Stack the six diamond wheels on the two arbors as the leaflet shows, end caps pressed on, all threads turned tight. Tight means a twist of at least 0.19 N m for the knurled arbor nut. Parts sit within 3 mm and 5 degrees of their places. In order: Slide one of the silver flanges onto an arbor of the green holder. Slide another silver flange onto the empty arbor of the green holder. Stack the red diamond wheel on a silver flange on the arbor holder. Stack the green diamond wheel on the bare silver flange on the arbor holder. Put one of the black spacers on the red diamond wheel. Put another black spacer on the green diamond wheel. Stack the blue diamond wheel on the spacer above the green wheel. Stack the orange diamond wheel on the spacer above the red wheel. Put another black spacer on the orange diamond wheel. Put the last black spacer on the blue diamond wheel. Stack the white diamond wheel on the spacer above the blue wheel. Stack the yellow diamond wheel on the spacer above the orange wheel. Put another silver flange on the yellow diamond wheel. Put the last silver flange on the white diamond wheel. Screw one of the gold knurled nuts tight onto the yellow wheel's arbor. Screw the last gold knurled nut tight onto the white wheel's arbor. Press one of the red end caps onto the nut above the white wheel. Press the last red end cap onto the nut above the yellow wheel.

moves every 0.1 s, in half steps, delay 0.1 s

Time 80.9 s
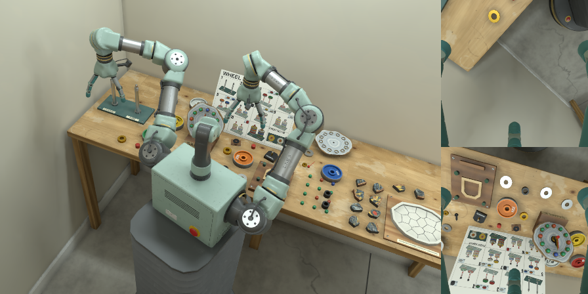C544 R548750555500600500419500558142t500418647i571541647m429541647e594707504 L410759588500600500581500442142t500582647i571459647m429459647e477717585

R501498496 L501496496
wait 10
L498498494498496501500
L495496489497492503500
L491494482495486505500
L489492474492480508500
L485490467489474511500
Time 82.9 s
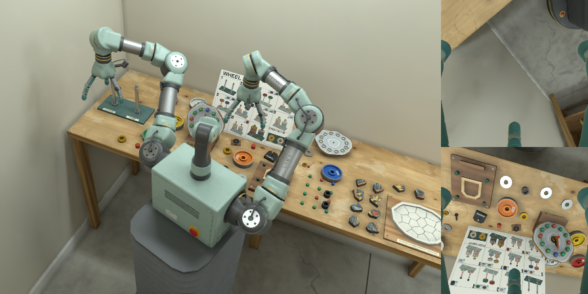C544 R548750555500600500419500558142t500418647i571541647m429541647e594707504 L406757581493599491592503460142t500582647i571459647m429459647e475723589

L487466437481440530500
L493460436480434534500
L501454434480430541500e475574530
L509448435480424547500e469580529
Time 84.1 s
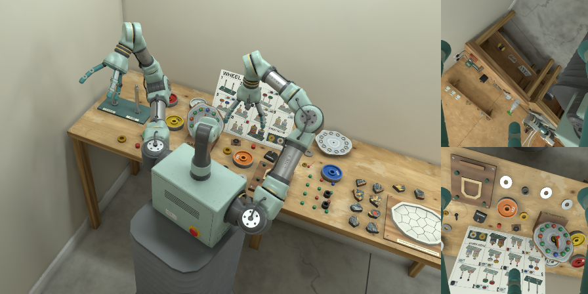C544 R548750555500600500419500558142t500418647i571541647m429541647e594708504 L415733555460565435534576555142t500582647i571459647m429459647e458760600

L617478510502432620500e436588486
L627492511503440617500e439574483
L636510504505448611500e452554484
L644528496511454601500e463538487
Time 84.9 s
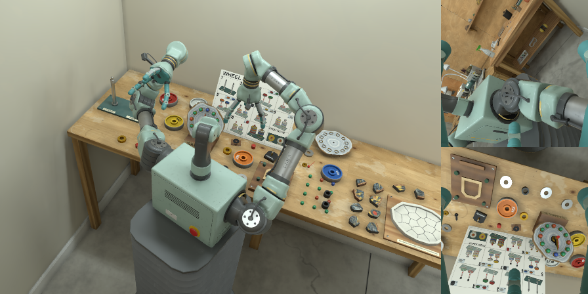C544 R548750555500600500419500558142t500418647i571541647m429541647e594708504 L460735555463519409415532541142t500582647i571459647m429459647e441778596

L611568480522480465500e501464504
L591556485524490442500e505458505
L579548493525498431500e501452504
L568542500526506429500e503450503
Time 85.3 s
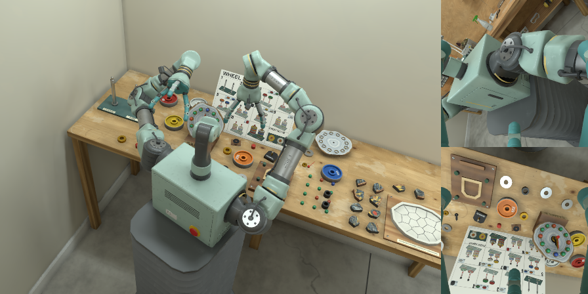C544 R548750555500600500419500558142t500418647i571541647m429541647e594707504 L476746553476531408415538536142t500582647i571459647m429459647e440774596

L562542506528512428500e500454500
L558542513531518429500e498452499
L551542521534522433500e498456499
L547542527536526436500e497454497
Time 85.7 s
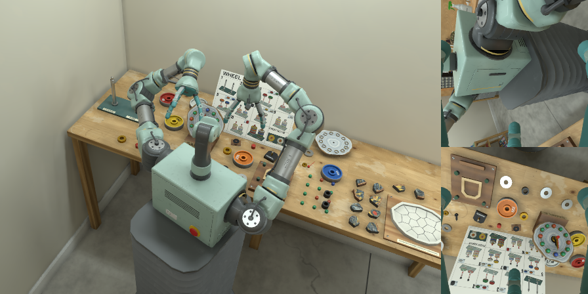C544 R548750555500600500419500558142t500418647i571541647m429541647e594707504 L487754555488552415437562547142t500582647i571459647m429459647e440766596

L540538533538530440500e495454495
L535538536539534446500e492456494
L530534542540536450500e490458492
L527532545541538454500e492460492
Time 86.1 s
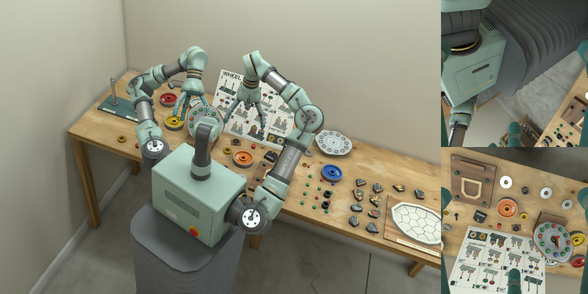C544 R548750555500600500419500558142t500418647i571541647m429541647e594707504 L495761561496570429469567568142t500582647i571459647m429459647e439759596

L521530548540540458500e492464492
L516526552540542464500e489464491
L512522553541544468500
L508518554540544472500
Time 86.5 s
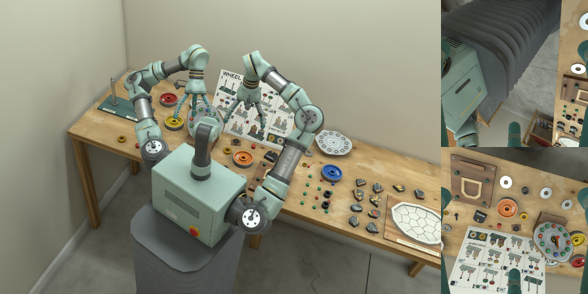C544 R548750555500600500419500558142t500418647i571541647m429541647e594707504 L499767570501584446501554584142t500582647i571459647m429459647e438753594

L504514553537544477500
L500510552536542482500
L497508551534542487500
L497506549532540489500
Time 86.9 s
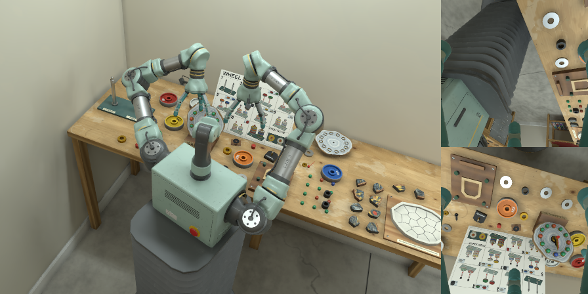C544 R548750555500600500419500558142t500418647i571541647m429541647e594707504 L500771580503594465529533590142t500582647i571459647m429459647e436747593

L496504547531538492500
L493500543527536493500
L492498539526534495500
L491498536522530498500
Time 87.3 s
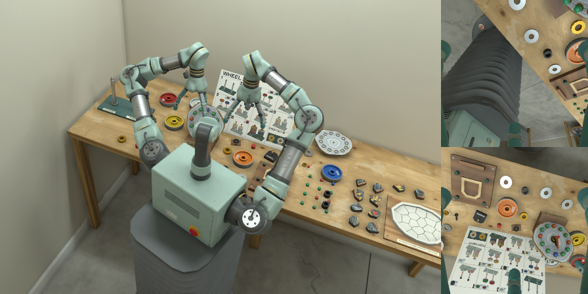C544 R548750555500600500419500558142t500418647i571541647m429541647e594707504 L499772589503598481550515585142t500582647i571459647m429459647e434744591

L492496531521528501500
L493496529519524501500
L492494525516522500500
L493496519513518501500
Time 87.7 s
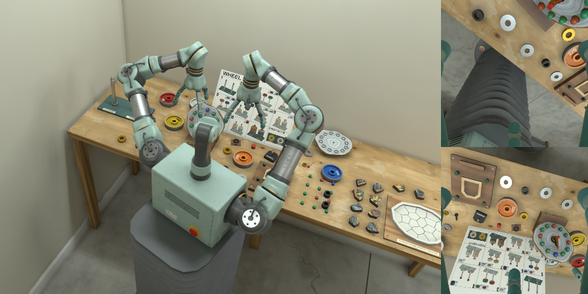C544 R548750555500600500419500558142t500418647i571541647m429541647e594707504 L497772595501600492564505577142t500582647i571459647m429459647e433741590

L494496514511514501500
L496496509509510502500
L498496507
hold
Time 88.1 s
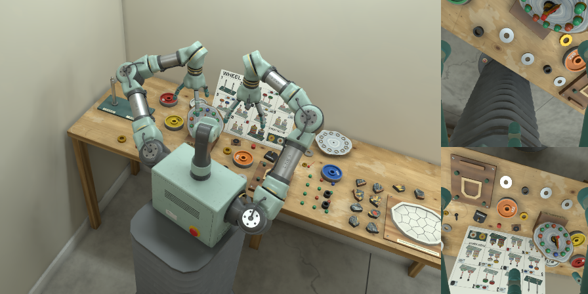C544 R548750555500600500419500558142t500418647i571541647m429541647e594707504 L496772598500600499570501571142t500582647i571459647m429459647e432740589

hold
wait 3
L500496494
L502494491
hold
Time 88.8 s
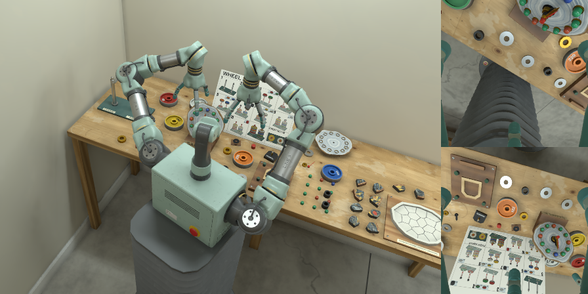C544 R548750555500600500419500558142t500418647i571541647m429541647e594707504 L496772599500600500571500570142t500582647i571459647m429459647e432739589

L502494493500502500500
L501496496
hold
hold
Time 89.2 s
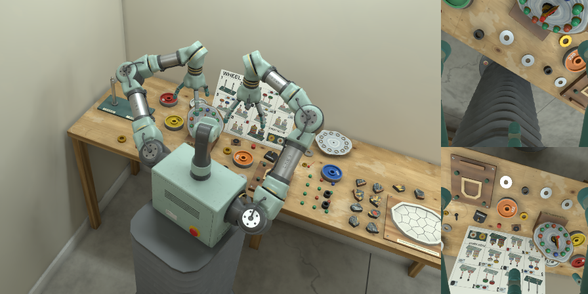C544 R548750555500600500419500558142t500418647i571541647m429541647e594707504 L496771599500600500571500570142t500582647i571459647m429459647e432739589

L517500502500506500500t500497500i497502500m503502500
L536502505500514500500t500488500i490506500m510506500
L565510511500526500500t500488500i490506500m510506500
L587518516500536500500t500490500i490505500m510505500
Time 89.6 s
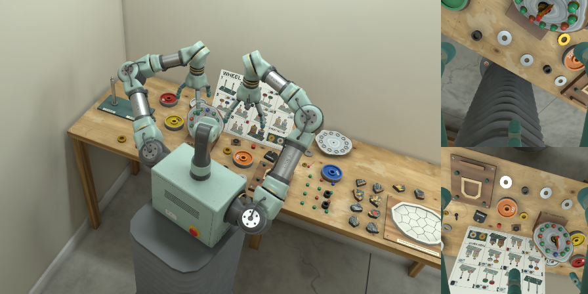C544 R548750555500600500419500558142t500418647i571541647m429541647e594707504 L501772600500600500576500565128t500572647i563464647m437464647e436738590

L603530520500544500500t500493500i491505500m509505500
L609540520502548499500t500494500i490506500m510506500
L609550520502548499500t500495500i491506500m509506500
L607556521502550499500t500494500i491506500m509506500
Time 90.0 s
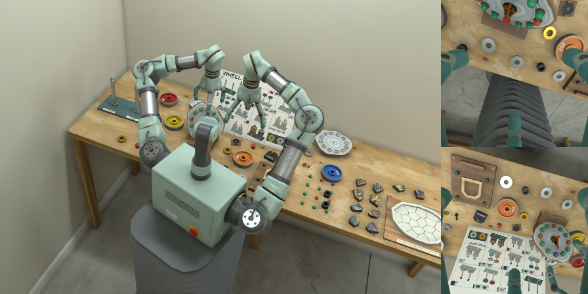C544 R548750555500600500419500558142t500418647i571541647m429541647e594707504 L515777603500600500588501547109t500565647i553469647m447469647e447738594

L607560521502550499500t500493500i490506500m510506500
L607564521502550499500t500492500i490505500m510505500
L607568521499548498500t500492500i491505499m509505499
L605570519499548498500t500492500i496502500m504502500
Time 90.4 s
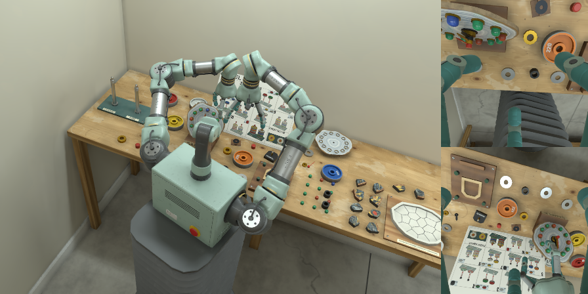C544 R548750555500600500419500558142t500418647i571541647m429541647e593707504 L533787607499600500598501520086t500556647i542476647m458476647e463742597

L603578520499550498500t500492500i496502499m504502499
L598586519502550499500t500492500i498501499m502501499e599554500
L585594516502544499500t500499500i497502500m503502500
L567596511502538499500t500496499i492505498m508505498
